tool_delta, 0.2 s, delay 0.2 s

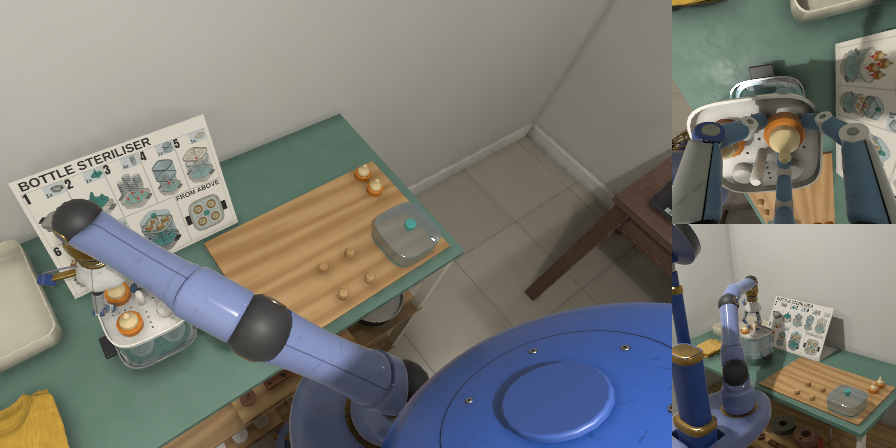R -303 930 424, 0 100 1, 10 -1 99, 46, tips 0 -30 146, 26 16 146, -28 16 146. Base. Camera 1111, 12 82 55, 99 -14 0

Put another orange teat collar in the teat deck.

R500501484500500500505t500497500i503501500m499499500 B500500500
